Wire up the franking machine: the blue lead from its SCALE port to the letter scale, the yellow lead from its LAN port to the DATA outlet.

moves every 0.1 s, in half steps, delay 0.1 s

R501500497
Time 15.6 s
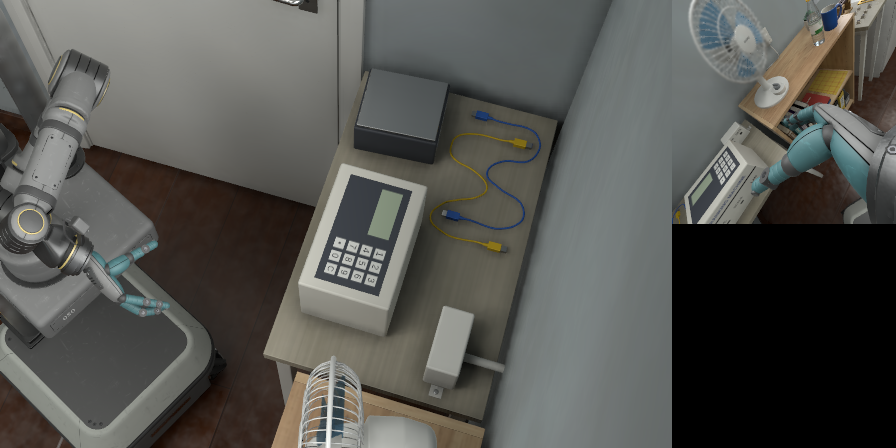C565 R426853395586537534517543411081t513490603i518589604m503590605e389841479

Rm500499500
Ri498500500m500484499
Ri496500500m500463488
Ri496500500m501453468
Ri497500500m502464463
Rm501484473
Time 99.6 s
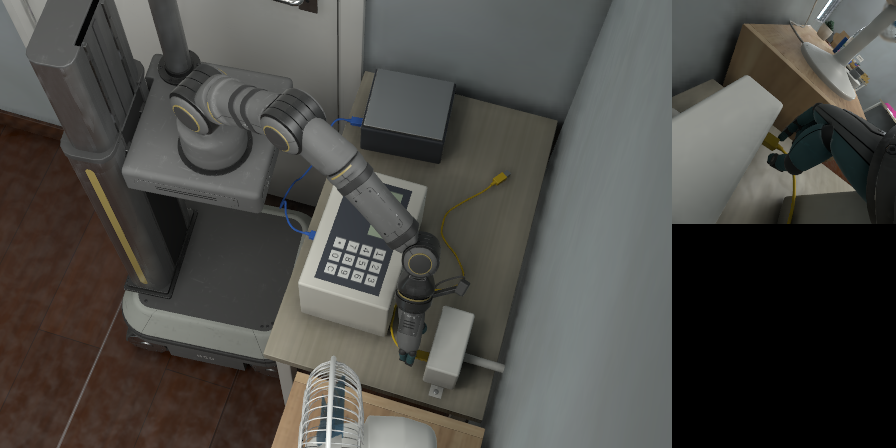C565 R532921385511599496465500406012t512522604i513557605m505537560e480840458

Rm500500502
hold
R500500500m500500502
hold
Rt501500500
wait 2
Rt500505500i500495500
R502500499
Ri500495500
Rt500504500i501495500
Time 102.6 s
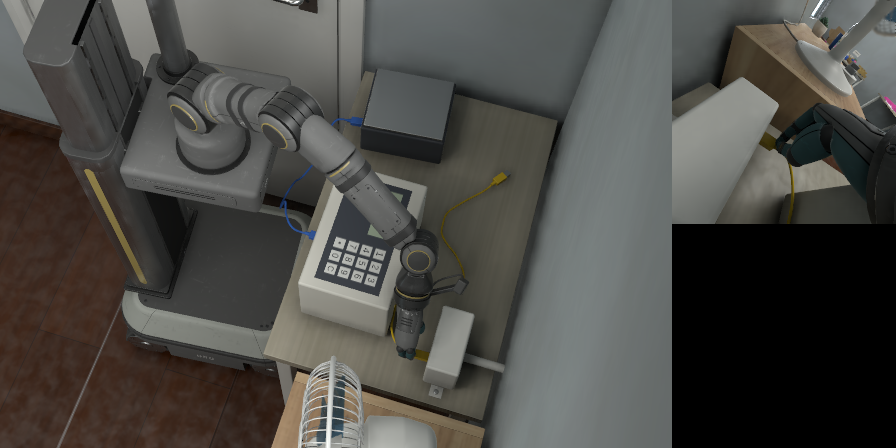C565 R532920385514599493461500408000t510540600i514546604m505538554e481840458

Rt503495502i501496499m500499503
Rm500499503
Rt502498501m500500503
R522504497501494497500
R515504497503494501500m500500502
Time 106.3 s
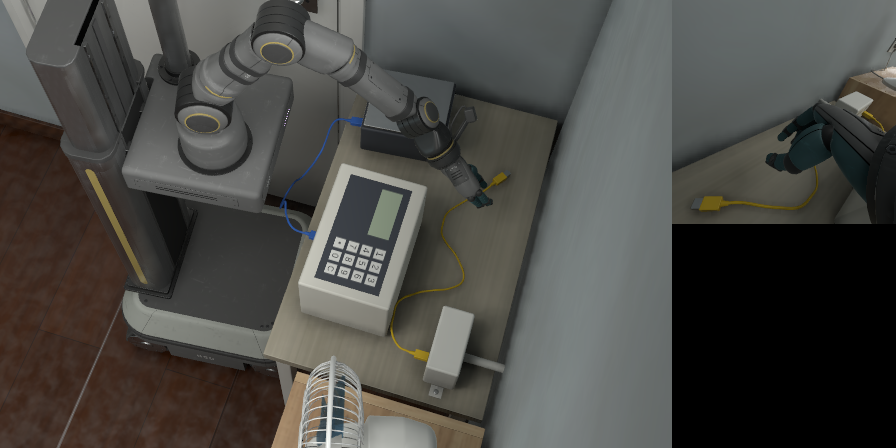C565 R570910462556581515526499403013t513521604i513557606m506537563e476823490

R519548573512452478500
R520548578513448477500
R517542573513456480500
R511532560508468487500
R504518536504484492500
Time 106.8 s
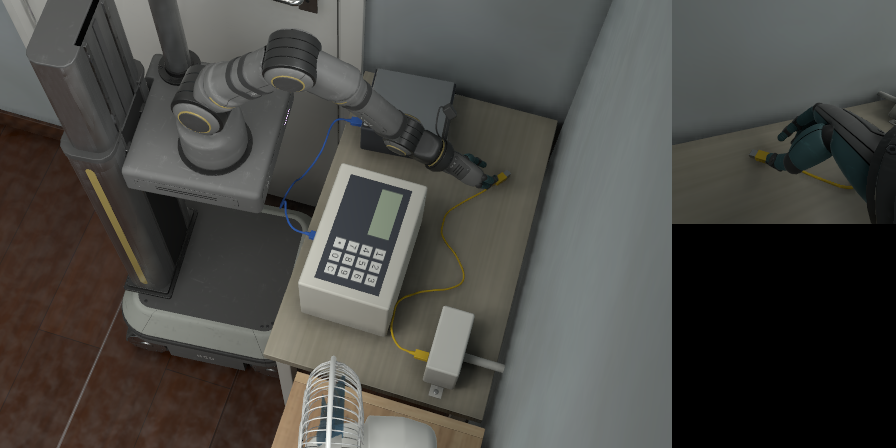C565 R573921479558571540557501418013t513521604i513557606m506537563e480828479

hold
R501500502
hold
hold
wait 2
R511516488
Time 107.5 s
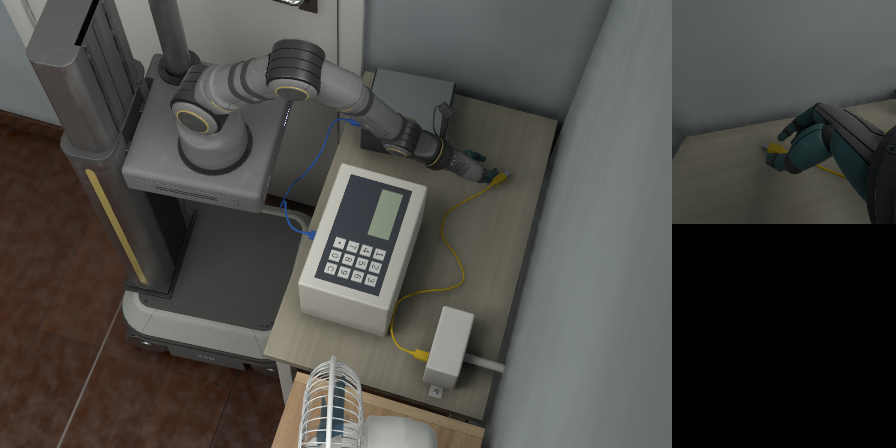C565 R573922482557569544561500421013t513521604i513557606m506537563e482830477

R521532477
R526544474
R525542479500502500500
R519536492
R512530500
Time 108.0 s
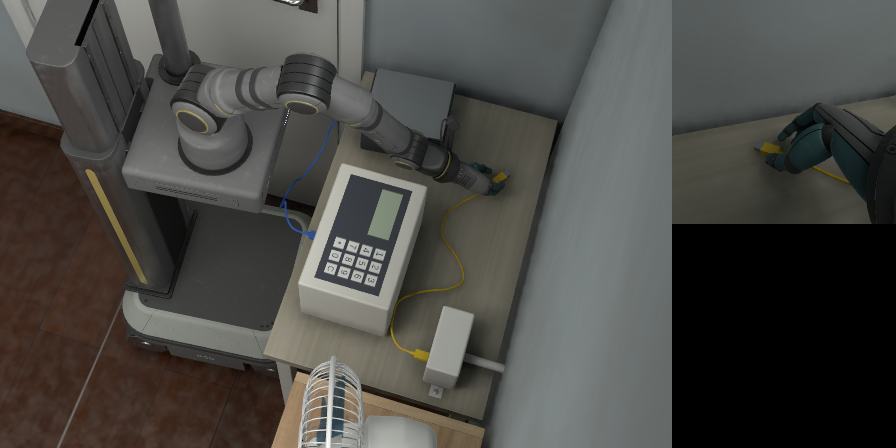C565 R578930478557569544560500420013t513521604i513557606m506537563e487837473

R507520503
hold
hold
hold
Rt500505500i500494500
hold
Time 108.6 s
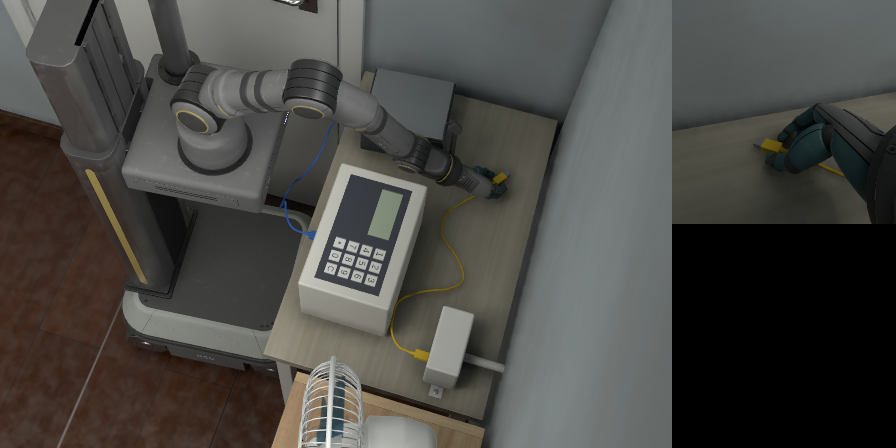C565 R579932478558569543560500420012t513522604i513556606m506537563e488839473

Rt499505500i500493499
Rt499504500i500492499
Rt499504500i500495500
Rt500509497i502489496m500500499
Rt502520492i504480491m500500497
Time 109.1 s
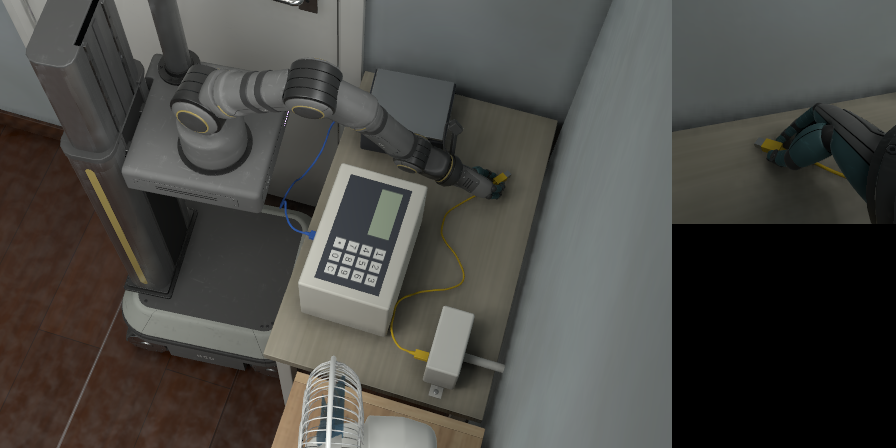C565 R579932478558569543560500420005t513526605i513550606m506537563e488839473

Rt503529486i506472484
Ri505474486m500500497
Ri506473486m500500497
hold
Rm500500497
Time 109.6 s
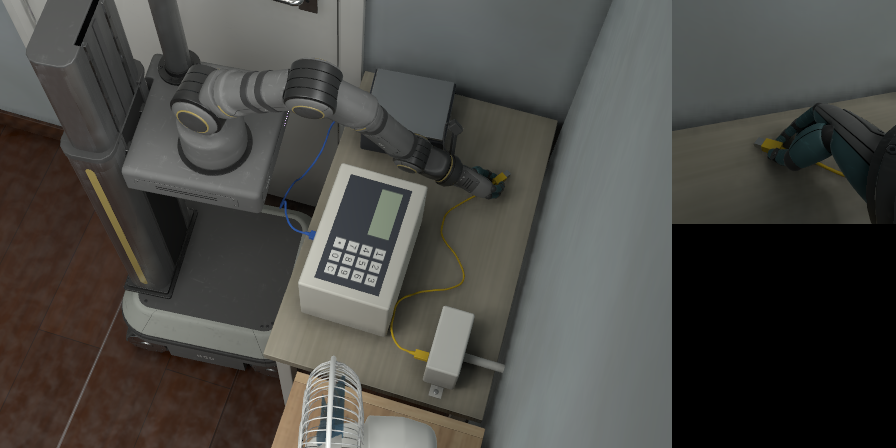C565 R579933479558569543560500420003t514527604i513549605m506537558e488839473

hold
hold
R503478501m500500498
R507450503
R509418499t502525489i505475487m500500498
R507400488t500517494i503482492m500500498
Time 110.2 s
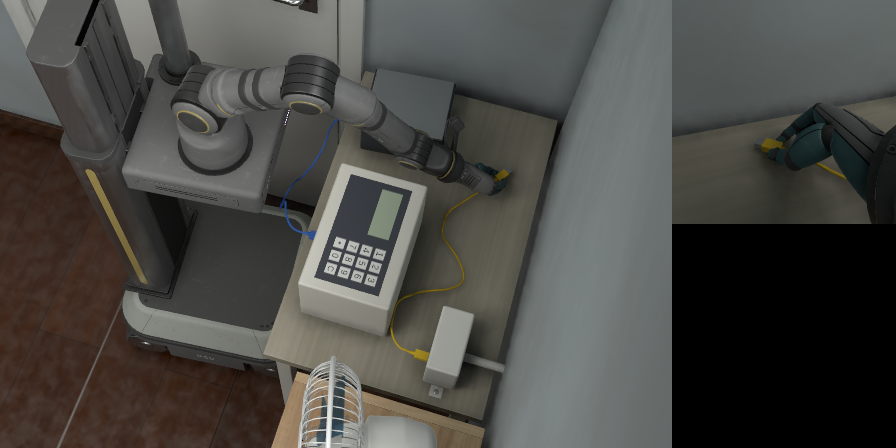C565 R580926479558569543560500420003t514528604i513550605m506537554e486835475

R501394468t500512496i503486495
R491400446m500501499
R478416423500502500500
R470434407500506500500i501486495
R462454395500514500500
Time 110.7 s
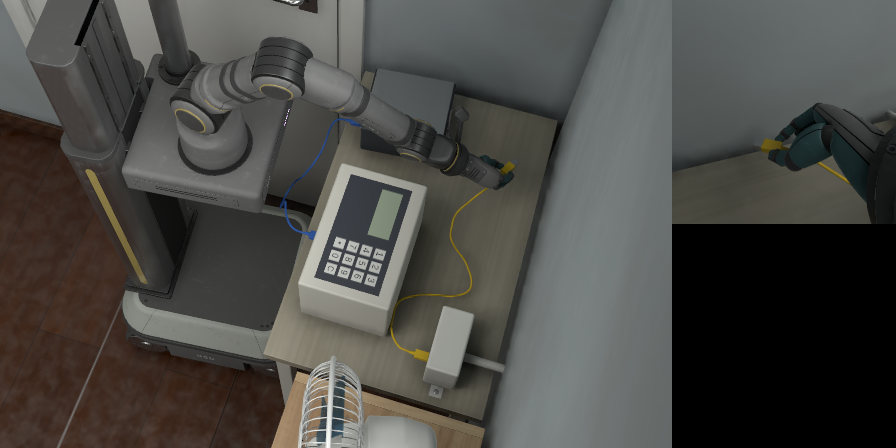C565 R578907469558569543559500420005t512527604i515550606m506538553e476826474

R460466392500522500500
R458478392500528500500
R456482390500532500500
R455488388500534500500
R455490388500536500500
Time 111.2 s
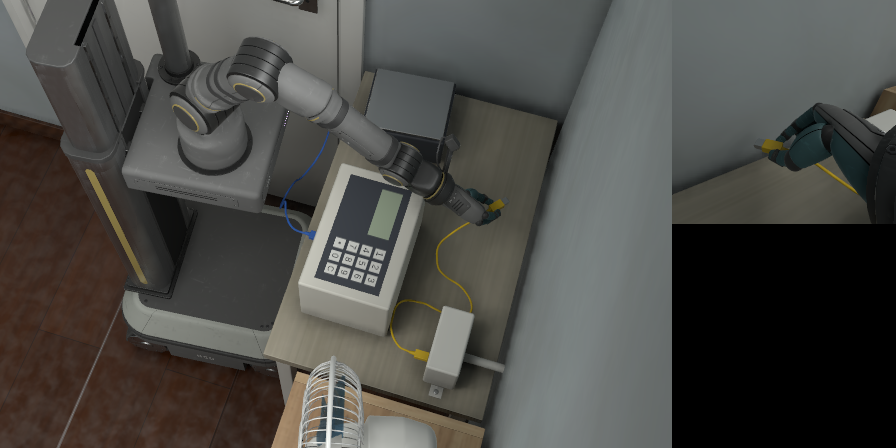C565 R569901445565569532544500410005t512527604i513550606m506538553e468822471

R455494391500538500500
R453494392498538501500t503513496
R452496390498538501500
R450496391500538500500
R449498393500538500500
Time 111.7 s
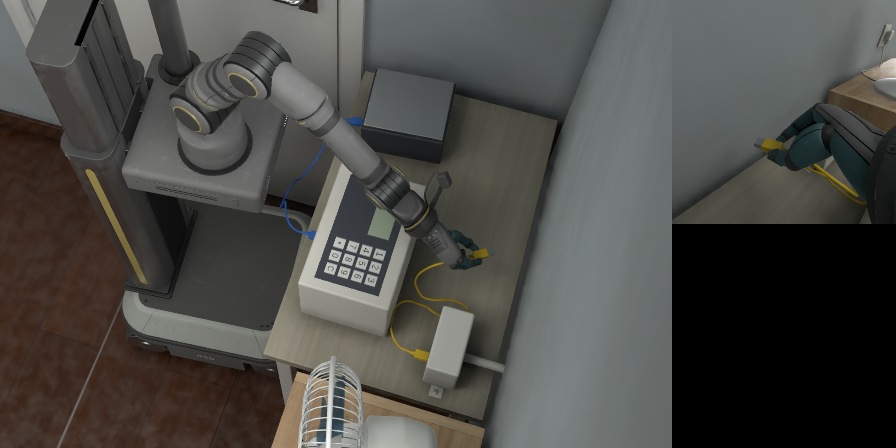C565 R559899421571569513517500402005t514527604i513550606m506538553e467821472

R448498395500538500500t501513496
R445498395498538501500
R442498397500536500500
R439498399500534500500
R434498402500530500500
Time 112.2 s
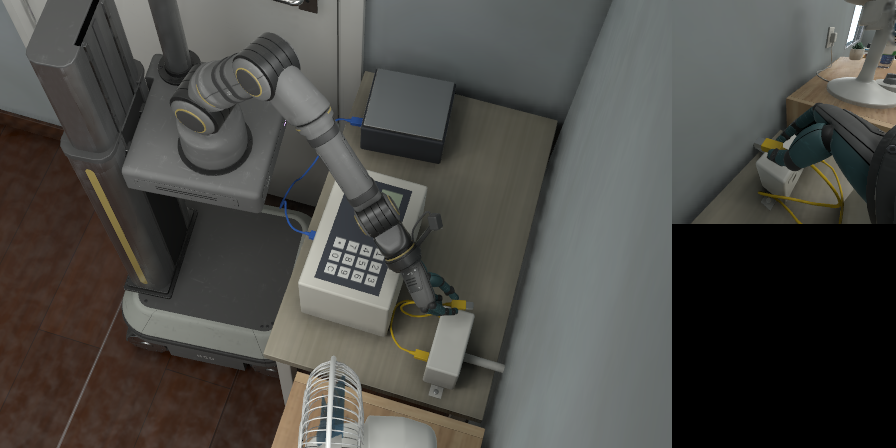C565 R546899395572569491487501401005t514527604i513550606m506538553e471823472

R425496408498524501500
R415496415498516501500
R401496433
R393494453500504500500
R388494483
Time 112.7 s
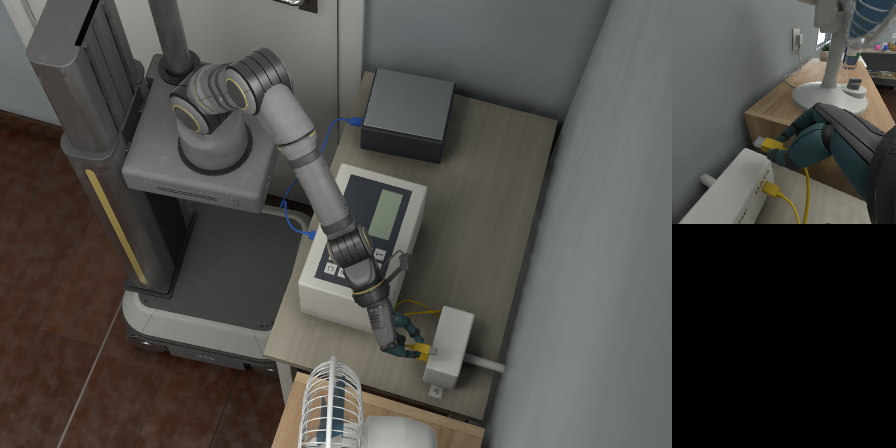C565 R529898379570570483476500403005t514527604i513550606m506538553e467823466

R392494506
R410496523
R431496526t500516494i503483493
R460498519t500514495i503485494
Rt500513496i502486495
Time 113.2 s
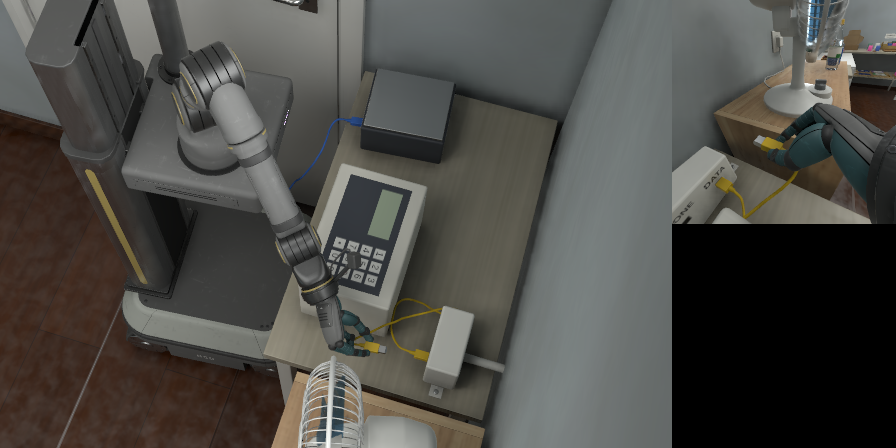C565 R509897380570569482475500403005t514527604i513550606m506538553e450817465

hold
hold
B499500500
B492500500
B479501500
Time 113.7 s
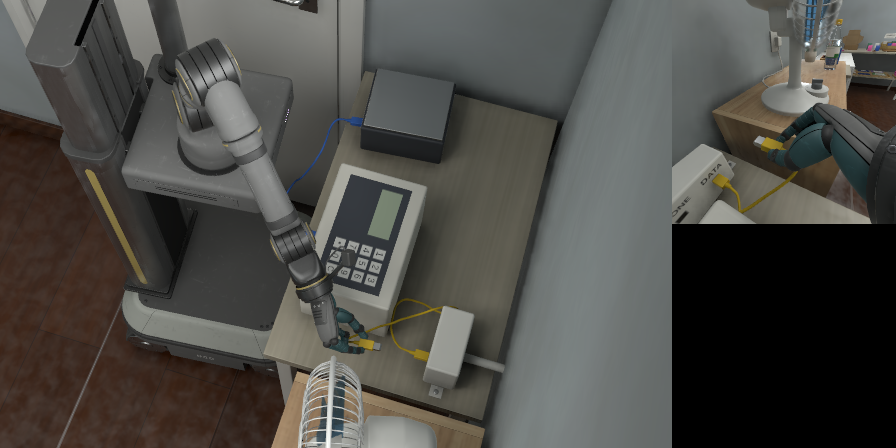C565 R507897381570570482475500403005t514526604i513550606m506538553e447816467

B464503500
B452504499
B443504499
B438504499
B438504500
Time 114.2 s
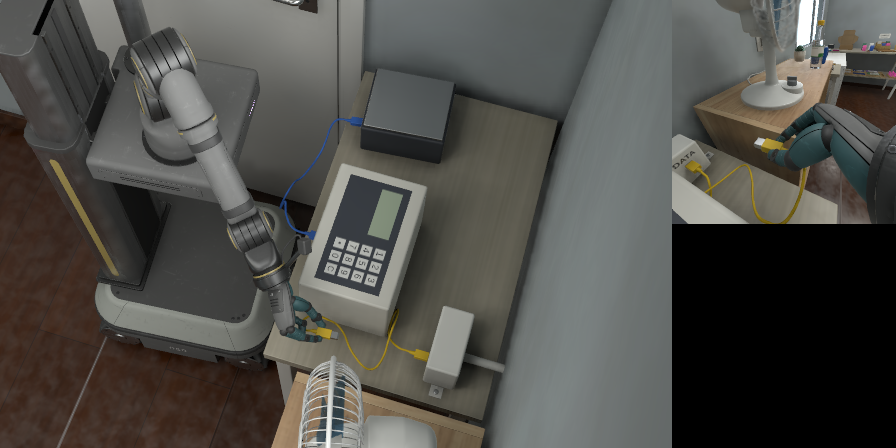C565 R483897388570569482475500403005t513526604i513550606m506538553e423816474

R500500500 B442503500
B450503500
B461503499
B475502500
B489500500
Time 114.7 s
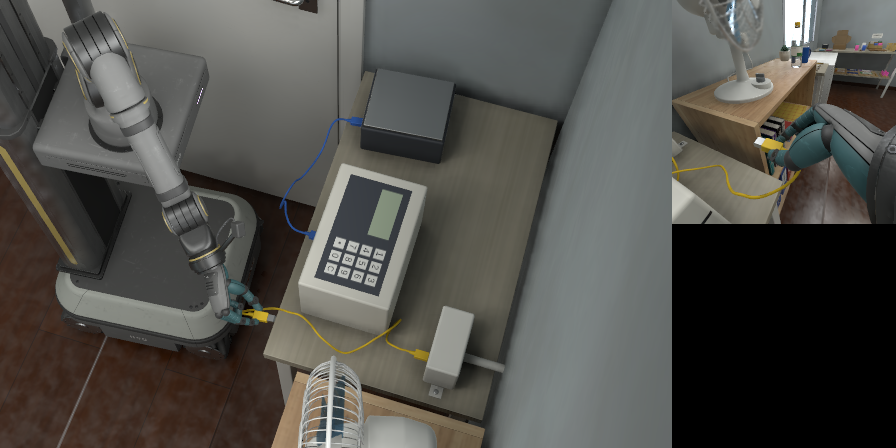C565 R460897395570569482475500403005t513526604i513550606m506538553e403817480

hold
hold
hold
hold
hold
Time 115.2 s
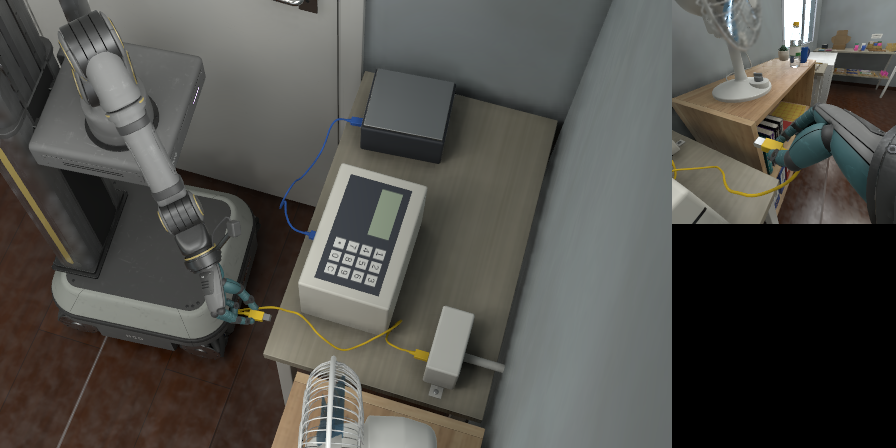C565 R460897395570569482475500403005t513526604i513550606m506538553e400817480

hold
R503516522
R505534544501502502500
R510552570501504504500
R514560579503504508500
R520564585503504508500
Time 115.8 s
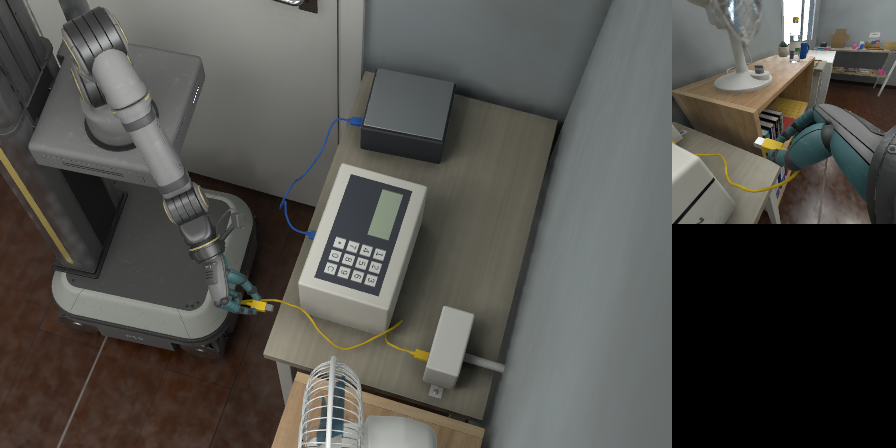C565 R461905405568571481473500404005t513526604i513550606m506538553e403816483

R526566583503506508500
R537566581503506508500
R544562574501506509500
R546552559
R542540539501502504500
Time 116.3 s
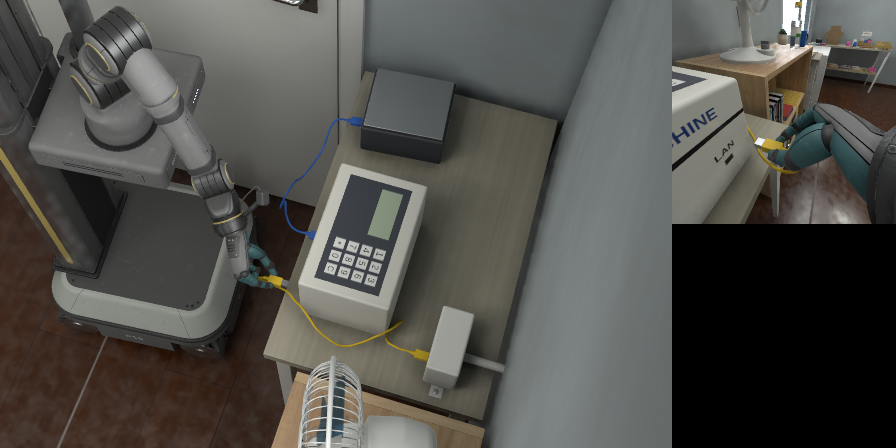C565 R467917421563575480470500405005t513526604i513550606m506538553e410818483

R530522521
R515510509
hold
hold
hold
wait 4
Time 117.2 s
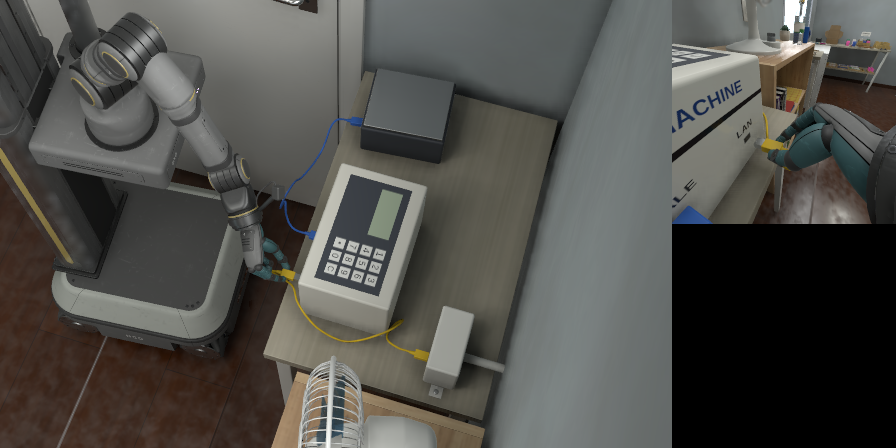C565 R472921424562575480469500405005t513526604i513550606m506538553e416821482

hold
R508498497499500496500
R514498496499500491500
R516498495498500489500
R514500496
R509500496
R508500497
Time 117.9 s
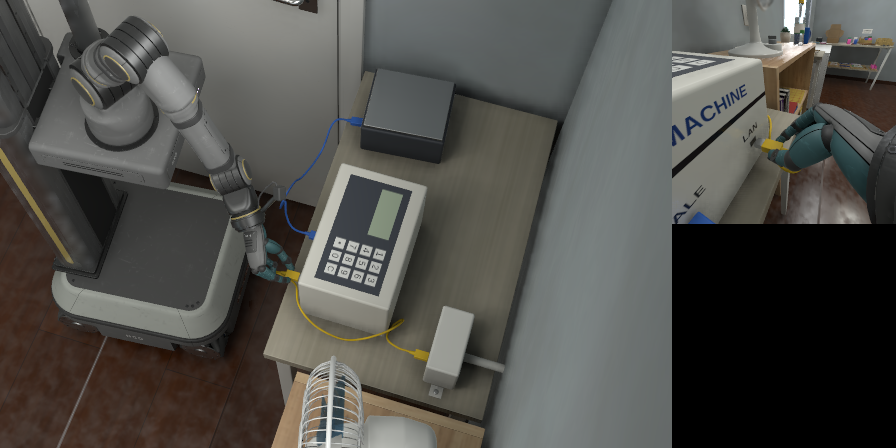C565 R475921424566572479469500405005t513526604i513550606m506538553e417822481

R508500497
R509500499500502500500
R509500499500504500500
R508500502500506500500
Rt502515495i503485494
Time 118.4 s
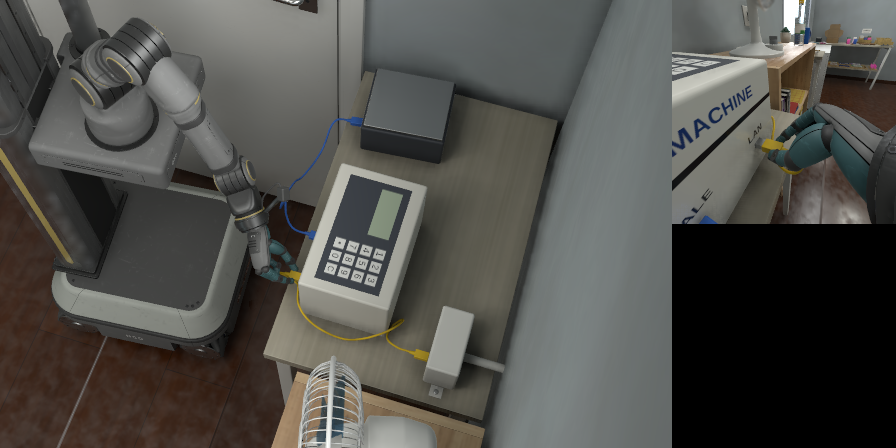C565 R476921423566572478468500405005t513527604i513550606m506538553e418822481

Rt503518494i504482492
Rt503520493i504479491
Rt503522491i501476488
Rt503525489i498474486
Rt505523491i503475488
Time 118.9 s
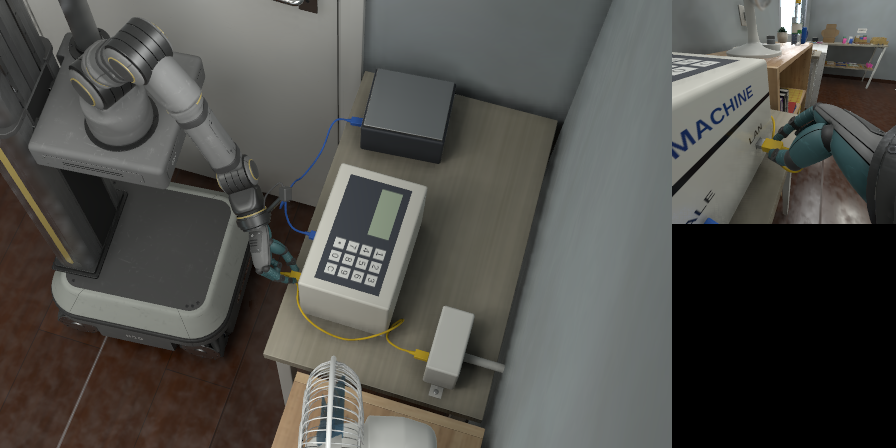C565 R477921424566572477466500406004t512527604i514550606m506538553e418823481

Rt505516494i503483493m500500499
Rt504513496i502487495
hold
Rt503516494i501483493
Rt503514496i502487495
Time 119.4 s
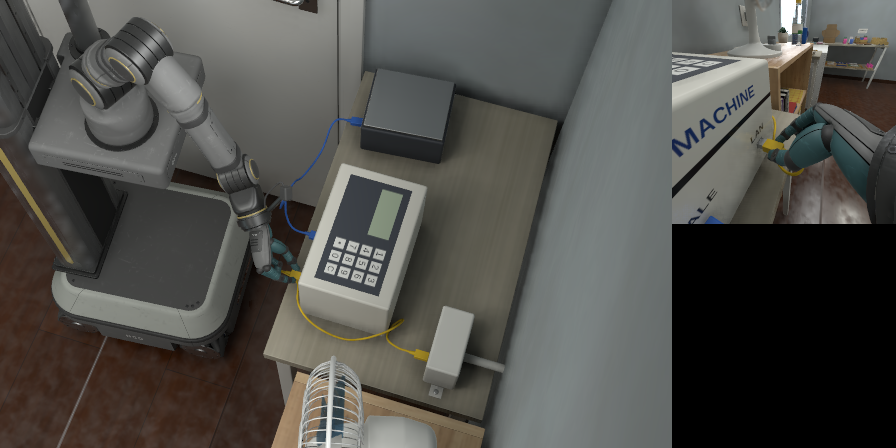C565 R477921424566572477467500406005t513526604i513550605m506538552e418823481

Rt504516495i503485494m500500501
R506500498t504518494i503483493
R512500497t504519493i503482493
R517500496t505521492i504480491
R520502494t506525490i505477489
R520502494t506528487i506473486
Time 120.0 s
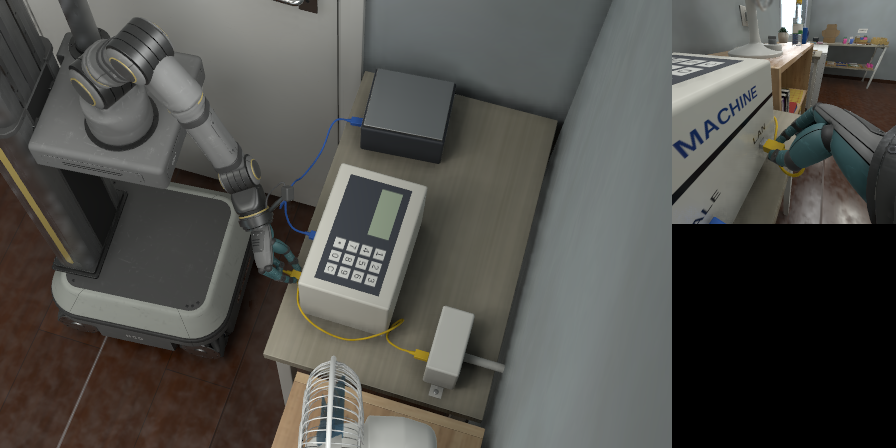C565 R478921423566572477466500406004t512527604i513549605m506538553e419823481

R523502495t507531484i507470483
Rt508534482i507468480
Rt509536479i508465477
Rt509535481i508465478
Rt509533482i508467480
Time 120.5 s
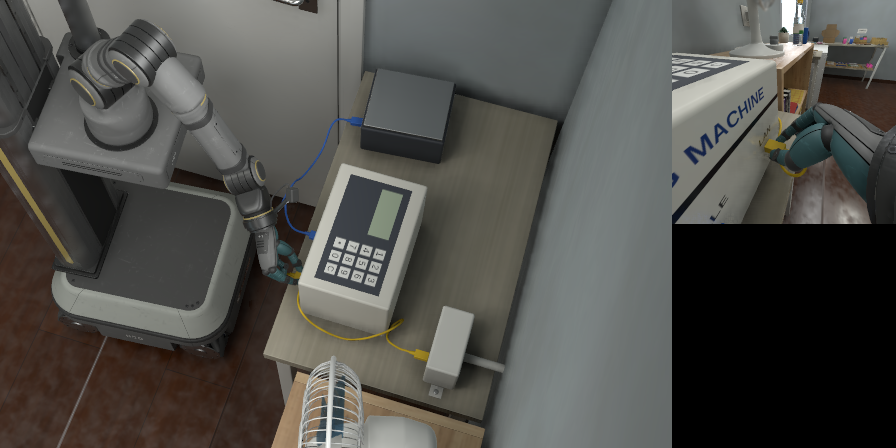C565 R479921423565572476466500406004t511528604i513550605m506538553e420824481

Rt508531484i507468482
Rt508529486i506471484
Rt508527487i506472485
Rt508525489i505474487
Rt508524490i505475488
hold
Rt508523490i505476488
Ri505476489
R507502500t508525489i505475487
R503500501t509527487i506472485
R498500501t509528487
R497500502t508529486i506471484
Ri507470484
Ri506471484
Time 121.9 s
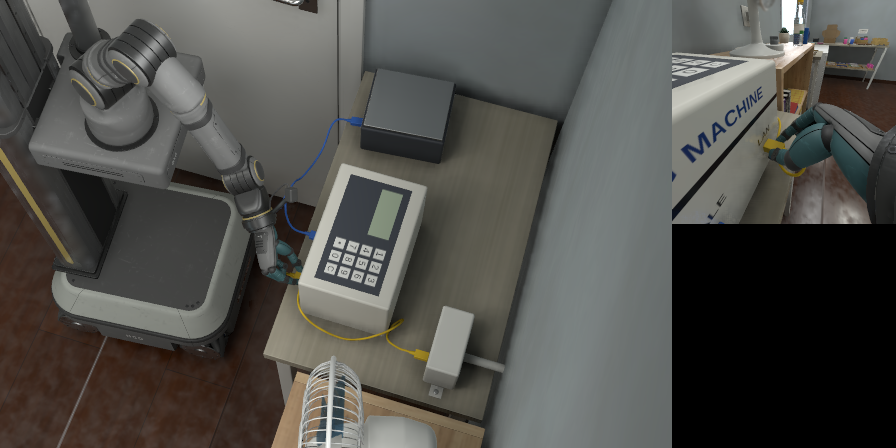C565 R479921423566572477467500406004t513528604i513550605m506538553e419823481

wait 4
Rt507528487i506472485
hold
hold
R498500501t504515495i503485494
Rt500500499i501500500
Rt500499500i500501500
R498498501t500498500i499501500
Rt500498500i499501499
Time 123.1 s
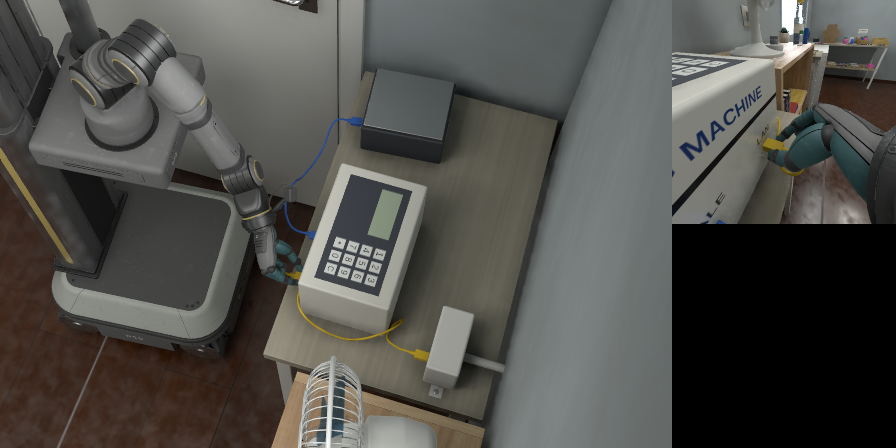C565 R479921423566572477467500406007t513526604i514552606m506538553e419823481

Rt500498500i499502500
Rt500493500i500508499m500499503
Rt500488500i500514499
Rt500484501i500516500m500498506
Rt500486500i500514500m499499506
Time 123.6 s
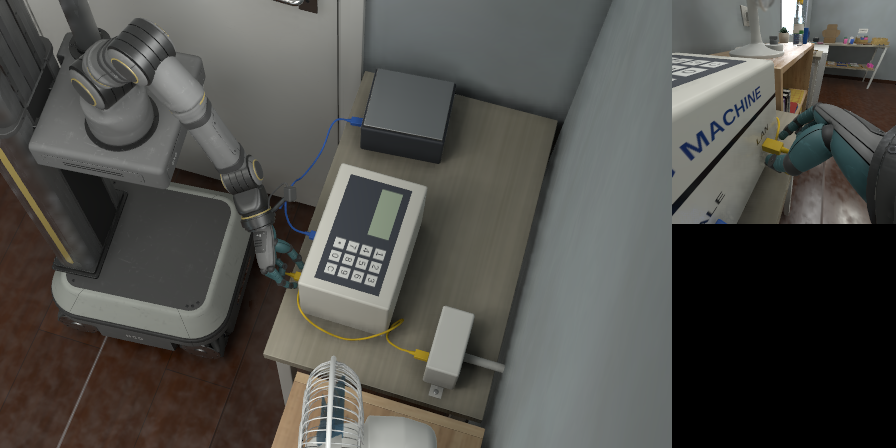C565 R478921423566572477467500406024t513514604i513566605m506536556e419823481

Rm499500505
Rm500501503
Rt500498500m500501502
hold
hold
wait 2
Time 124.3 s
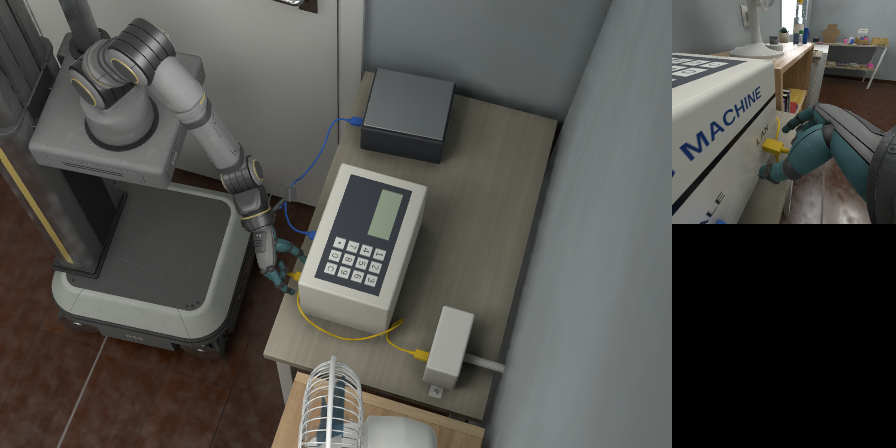C565 R478921423566572477467500406038t513505604i513574605m505537562e419823481

R497500499
R491490501
R478476507
R466454513
R453432516
R451420516
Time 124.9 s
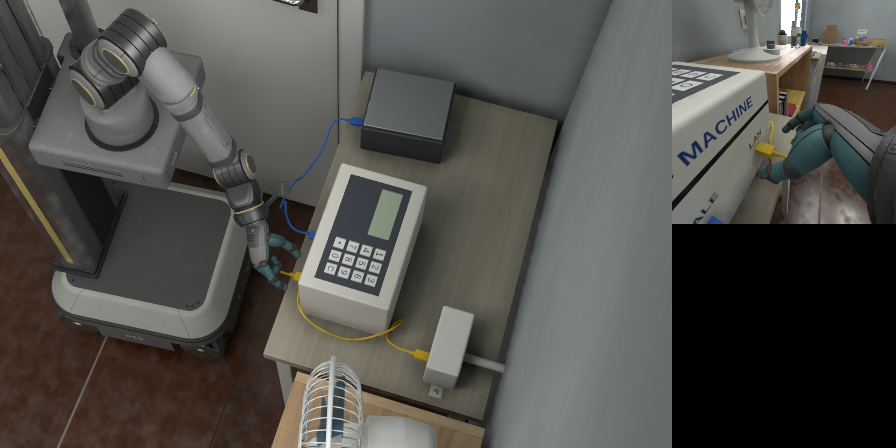C565 R473914425566572477467500406038t513505604i513574605m505537562e413818486

R455426515
R469446511
R484472505
hold
hold
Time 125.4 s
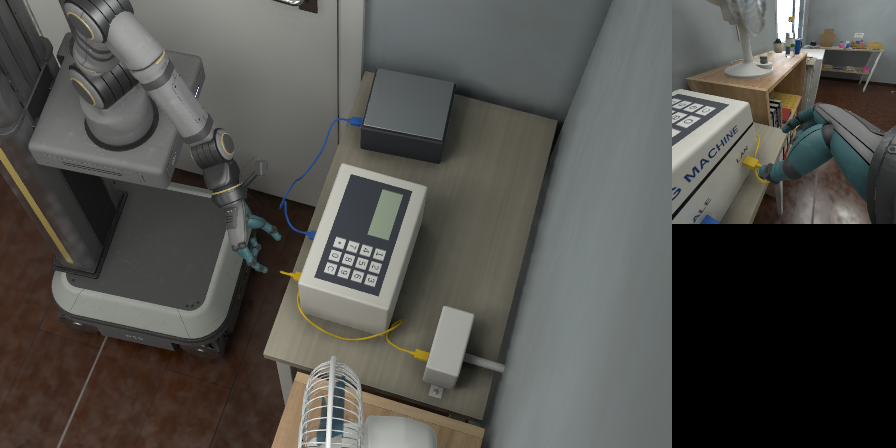C565 R467904427566572477467500406038t513505604i513574605m505537562e403813495

hold
hold
hold
R502500499
hold
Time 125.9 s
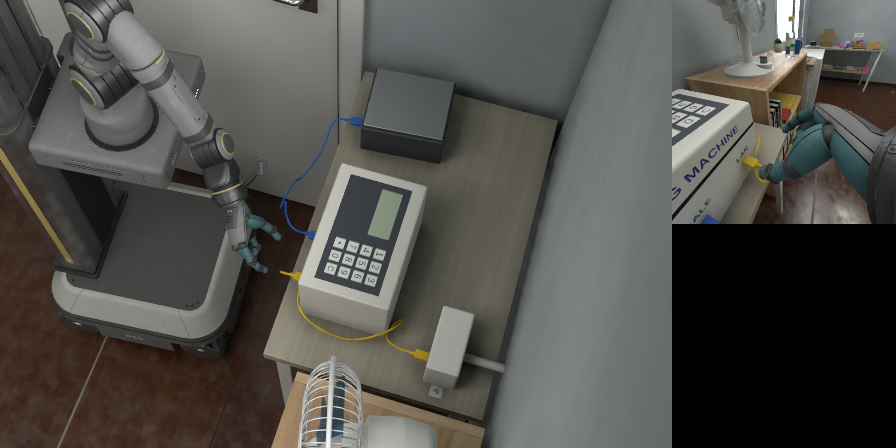C565 R467904427566572477467500406038t513505604i513574605m505537562e403813495

hold
R502500499
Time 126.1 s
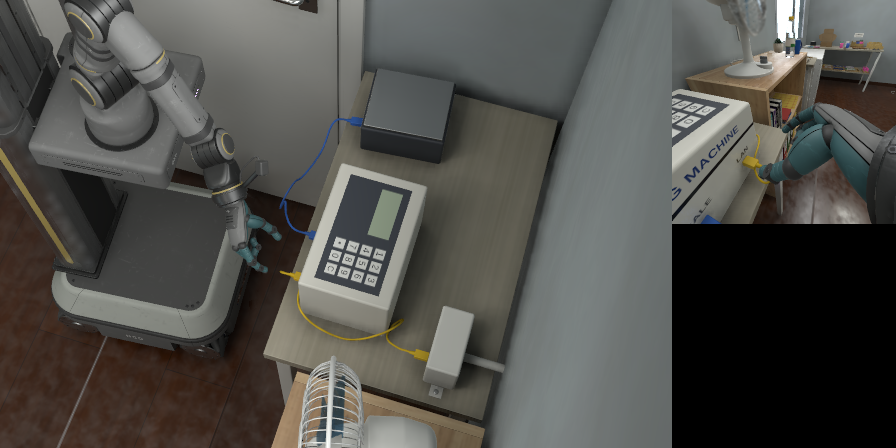C565 R467904427566572477467500406038t513505604i513574605m505537562e403813495

done
